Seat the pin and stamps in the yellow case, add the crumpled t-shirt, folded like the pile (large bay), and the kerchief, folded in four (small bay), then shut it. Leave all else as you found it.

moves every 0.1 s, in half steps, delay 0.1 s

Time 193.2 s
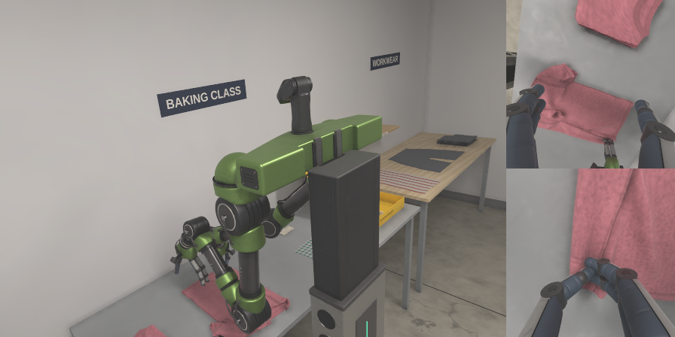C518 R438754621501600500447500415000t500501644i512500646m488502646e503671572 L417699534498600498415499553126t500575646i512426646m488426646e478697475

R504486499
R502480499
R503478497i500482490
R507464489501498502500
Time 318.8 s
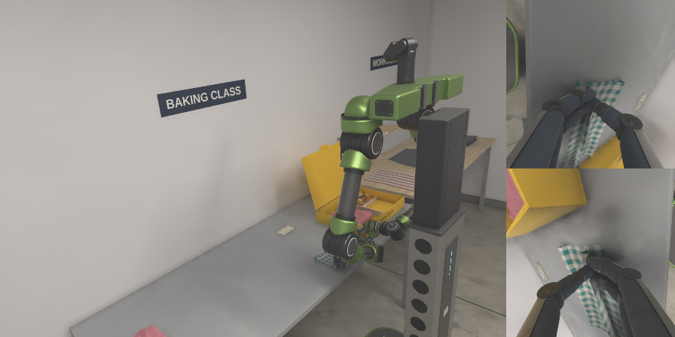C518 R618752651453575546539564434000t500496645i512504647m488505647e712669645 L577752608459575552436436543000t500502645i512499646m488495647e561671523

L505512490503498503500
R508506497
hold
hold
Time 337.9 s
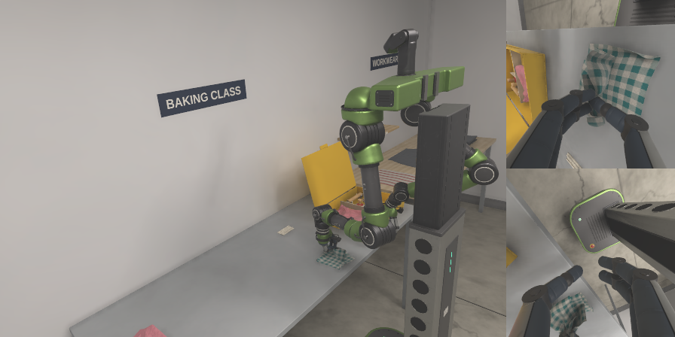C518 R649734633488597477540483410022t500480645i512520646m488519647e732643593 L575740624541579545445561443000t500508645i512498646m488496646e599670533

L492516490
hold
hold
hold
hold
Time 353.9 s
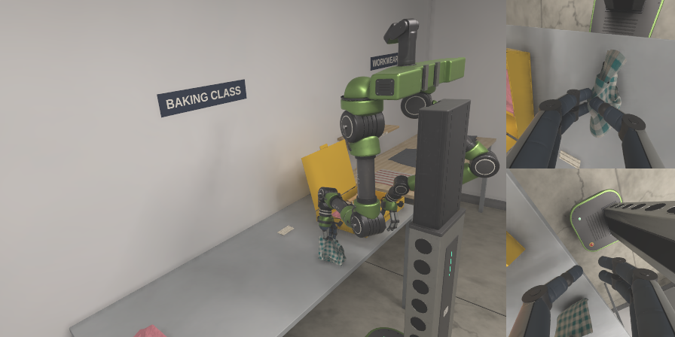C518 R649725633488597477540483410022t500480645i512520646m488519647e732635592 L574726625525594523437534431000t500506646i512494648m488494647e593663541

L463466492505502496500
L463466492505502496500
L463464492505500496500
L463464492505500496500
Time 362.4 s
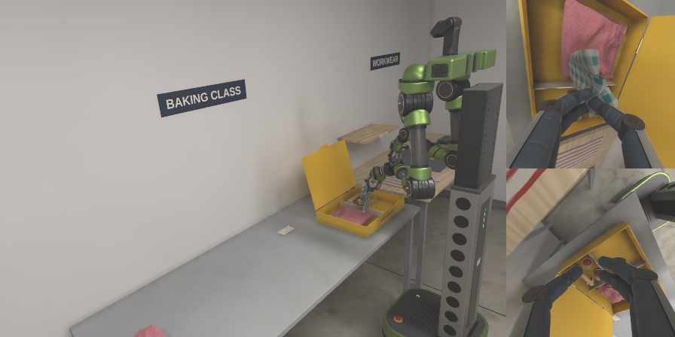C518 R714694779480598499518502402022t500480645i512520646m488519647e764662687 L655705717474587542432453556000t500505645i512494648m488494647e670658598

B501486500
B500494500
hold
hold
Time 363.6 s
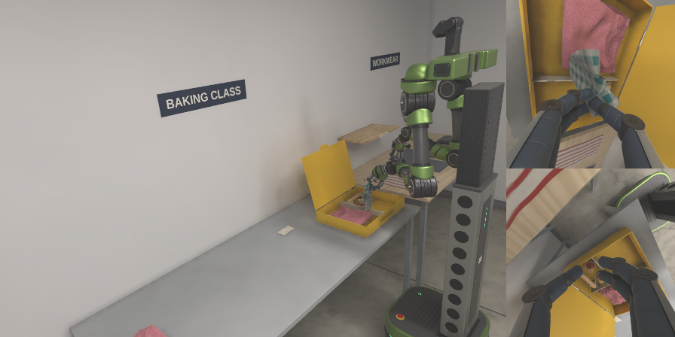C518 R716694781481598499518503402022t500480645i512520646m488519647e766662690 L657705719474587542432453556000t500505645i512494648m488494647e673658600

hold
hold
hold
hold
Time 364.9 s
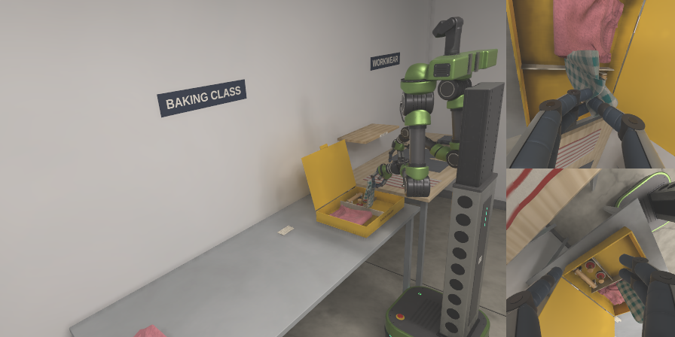C518 R716694781481598499518503402100t500440646i512557647m488558648e766662690 L666704728467581549438443553000t500505645i512494648m488494647e670661610

Rt500490499m500511499 L536502536510502511500
Rt500495499 L539506537510502511500
Ri500501500 L539510537510502511500
L541512538511500513500
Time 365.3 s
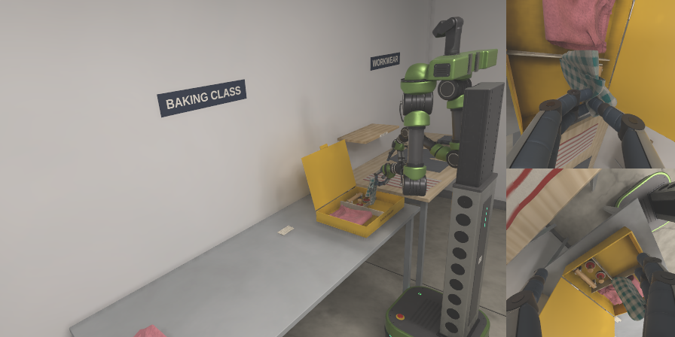C518 R716694781481598499518503402126t500426646i512574646m488573647e766662690 L671704733463576553442436550000t500505645i512494648m488494647e671662615

L541514538511500513500
L541512536511502513500
L539512537511502513500
L536512536510502511500
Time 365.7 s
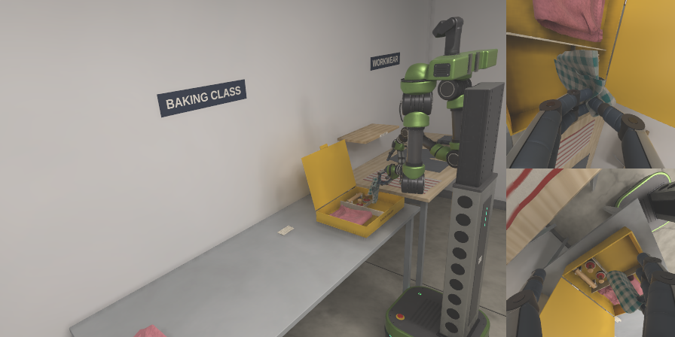C518 R716694781481598499518503402126t500425645i512574646m488574647e766662690 L679706741457568559448428546000t500505645i512494648m488494647e674663626

L526508525507500508500
hold
hold
hold
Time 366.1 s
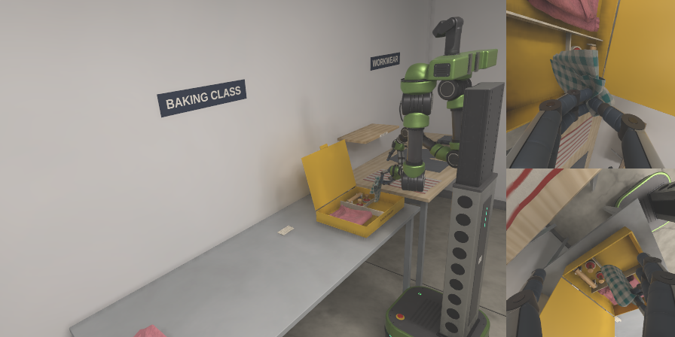C518 R716694781481598499518503402126t500425645i512574646m488574647e766662690 L683708746454564561451424543000t500505645i512494648m488494647e677664631

hold
hold
hold
R501498497 L501498496
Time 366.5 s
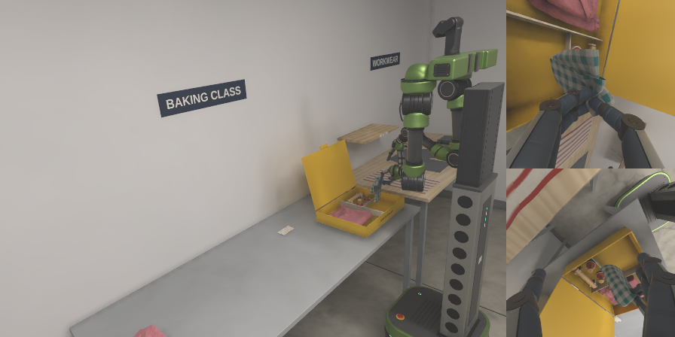C518 R716694781481598499518503402126t500425645i512574646m488574647e766662690 L683708746454564561451424543000t500505645i512494648m488494647e677664631

R501498496
hold
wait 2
L501518497497498503500
L503538497494496506500
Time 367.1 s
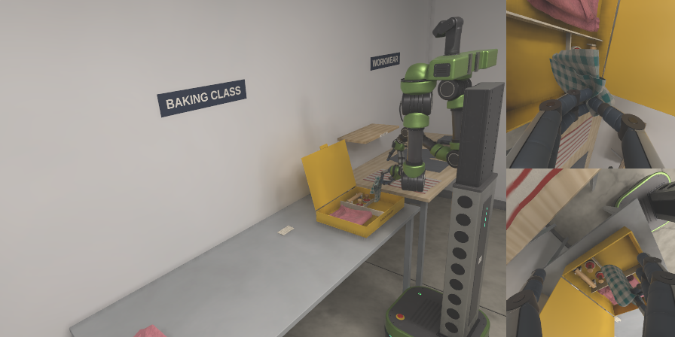C518 R716694781481598499518503402126t500425645i512574646m488574647e767662690 L683708745453564561452424543000t500505645i512494648m488494647e677664631

L504552499
L503556497
L504554494
L505552492
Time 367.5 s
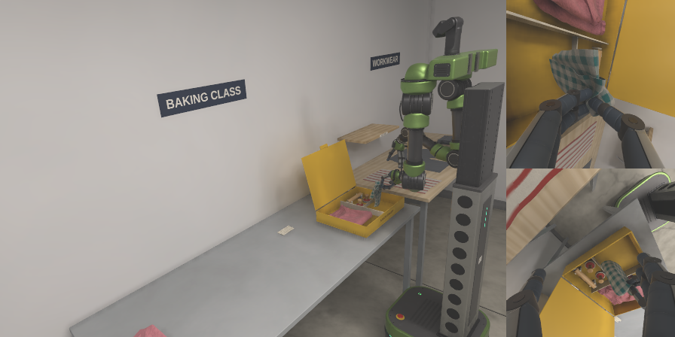C518 R716694781481598499518503402126t500425645i512574646m488574647e767662690 L683718745451564559453424544000t500505645i512494648m488493647e679664635

L510546486
L513540483497500497500
L517532477494500496500
L521528475492502495500
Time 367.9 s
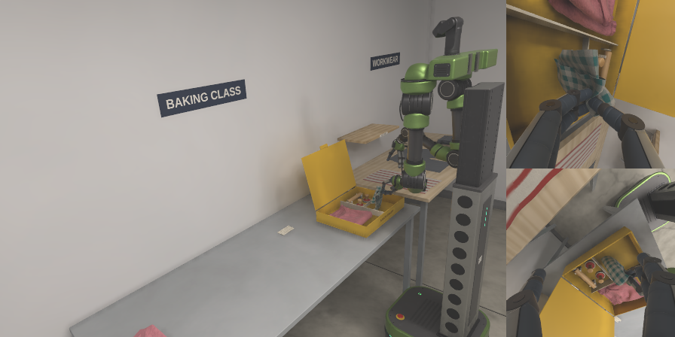C518 R716694781481598499518503402126t500425645i512574646m488574647e767662690 L685726743451566558452425545000t500505645i512494648m488493647e680663637

L523526475491502493500
L521528475490502491500
L516530479487500488500
L511532483484500486500
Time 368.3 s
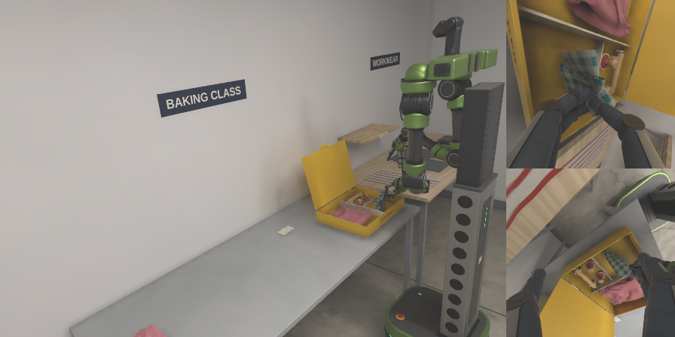C518 R716694781481598499518503402126t500425645i512574646m488574647e767662690 L689731739455571554449430550000t500505645i512494648m488494647e680663636

L505532492479502482500
L502532495476502481500
L501522497481502483500
hold
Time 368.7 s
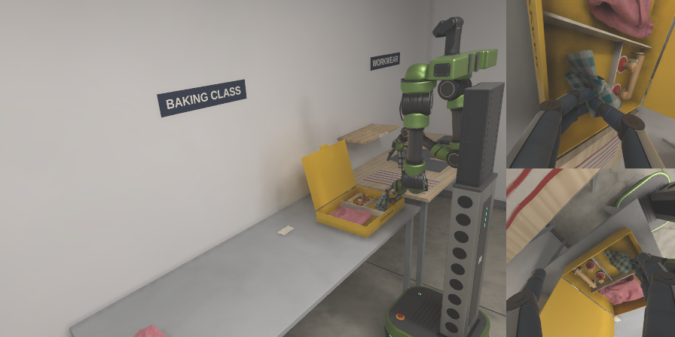C518 R716694781480598499518503402126t500425645i512574646m488574647e767662690 L690737738464582545442443558000t500505645i512494648m488494647e680663636

hold
hold
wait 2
L493472505
L488446513497500497500
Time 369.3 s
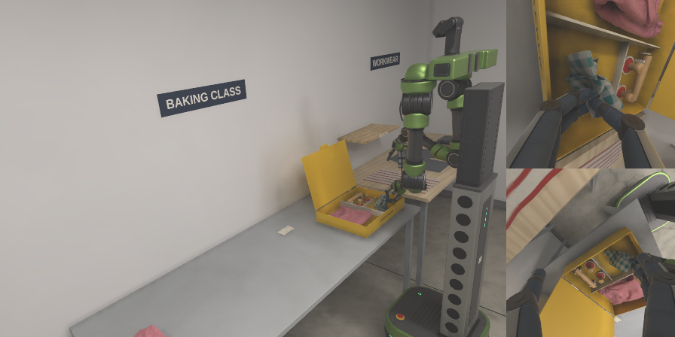C518 R716694781480598499518503402126t500425645i512574646m488574647e767662690 L690737738465583544442444559000t500505645i512494648m488494647e679663635

L482424519494500496500
L477416525492500495500
L473408527490500491500
L474402528488500490500
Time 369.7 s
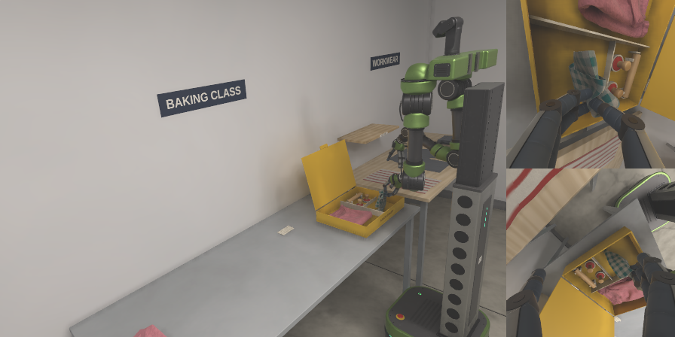C518 R716694781480598499518503402126t500425645i512574646m488574647e767662690 L687726741467585541440448561000t500505645i512494648m488494647e678664633

L476398528487502488500
L476398528487502488500
L475402526488502490500
L477412523490500491500
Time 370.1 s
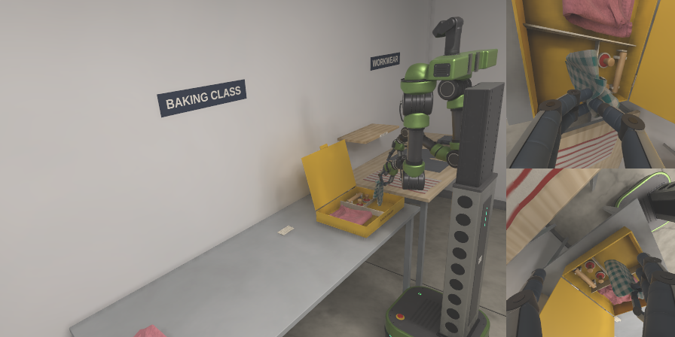C518 R716694781480598499518503402126t500425645i512574646m488574647e767662690 L682707746475591534437458565000t500505645i512494647m488494647e678664635

L484442514
L492470507497500497500
hold
hold
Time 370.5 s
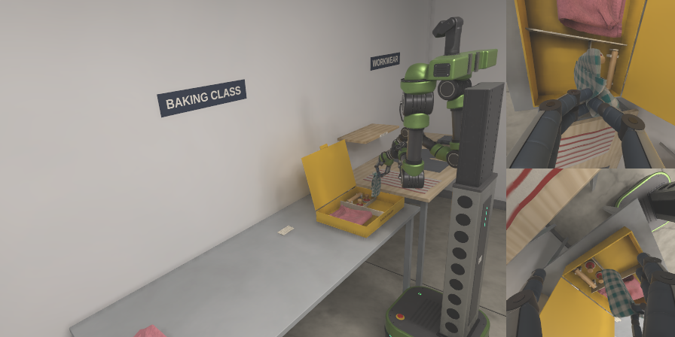C518 R716694781481598499518503402126t500425645i512574646m488574647e767662690 L680698749478593530436463567000t500505645i512494647m488494647e679663638

hold
hold
L474498486500498500500
L446496475499498498500
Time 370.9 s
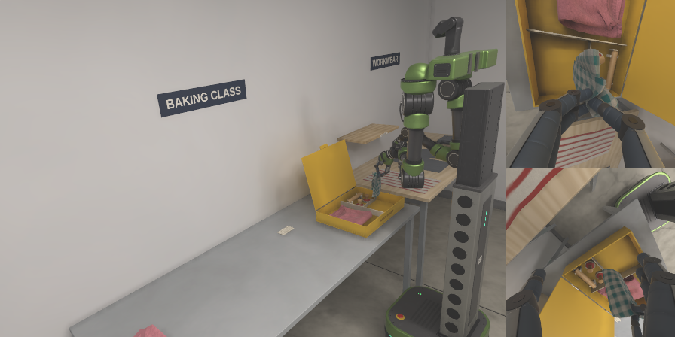C518 R716694781481598499518503402126t500425645i512574646m488574647e767662690 L680698749478593530436463567000t500505645i512494647m488494647e679663638

L426496465499496496500
L421496465499496496500
L421494465499496496500
L421494465499496498500
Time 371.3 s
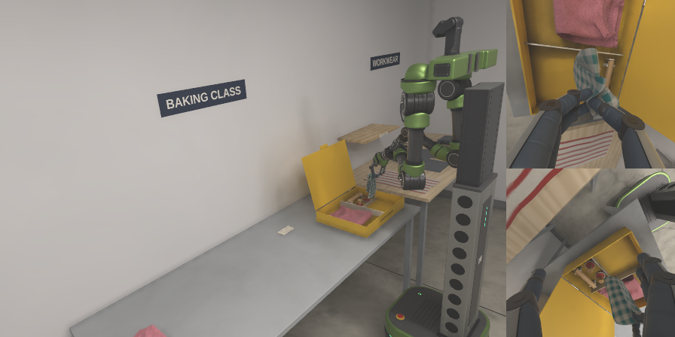C518 R716694781481598499518503402126t500425645i512574646m488574647e767662690 L667697744480594528433465566000t500505645i512494647m488494647e677664631

L421494465499496498500
L425496468499496498500
L449496476
L474496486
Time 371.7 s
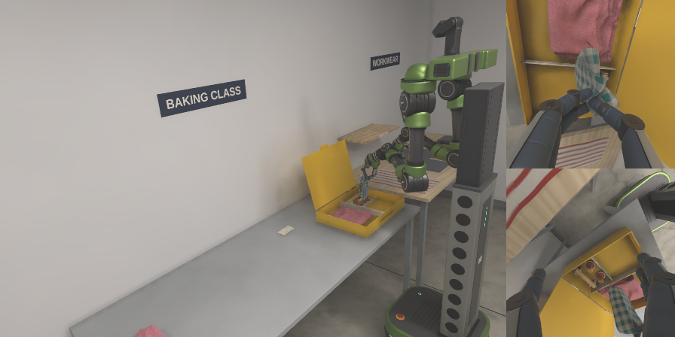C518 R716694781480598499518503402126t500425645i512574646m488574647e767662690 L654697738481594527431467565000t500505645i512494647m488494647e677664626

L494498494
hold
hold
hold
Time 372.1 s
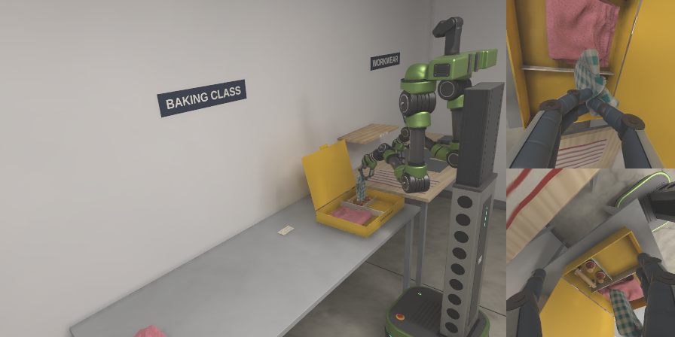C518 R716694781481598499518503402126t500425645i512574646m488574647e767662690 L652696738481594527431467565000t500505645i512494647m488494647e677663626

hold
hold
L504498499
hold
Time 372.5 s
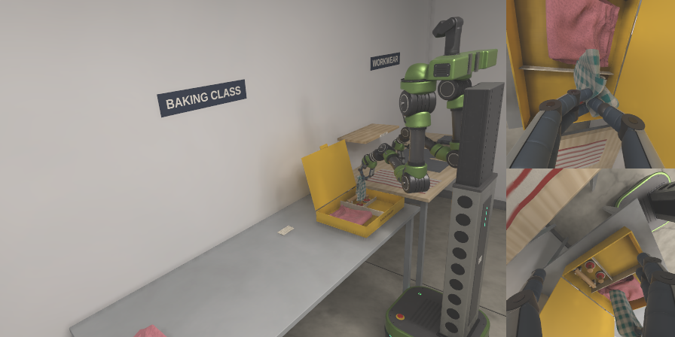C518 R716694781481598499518503402126t500425645i512574646m488574647e767662690 L652696738481594527431467565000t500505645i512494647m488494647e677663626

hold
L501500497
hold
hold
